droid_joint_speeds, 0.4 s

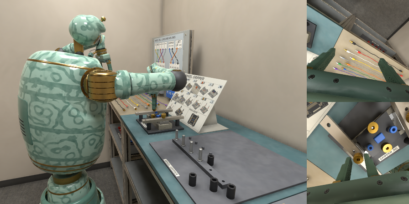R joints 101 16 -86 90 -129 115 84, 506 -32 92, 0 -1 -100, -75 -67 0, 31. L joints 155 70 -107 128 157 -123 101, 378 299 273, 21 0 -98, 0 100 0, 110. Torso joints 254. Base. Camera -214 -864 388, 63 74 -24, 76 -65 0

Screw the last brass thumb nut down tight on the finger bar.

[0.18, 0.01, -0.24, 0.02, 0.30, -0.28, -1.83, 0.72, -0.01, 0.00, 0.00, 0.00, -0.01, 0.00, 0.00, 0.00, 0.001, 0.000, 0.000, 0.000]
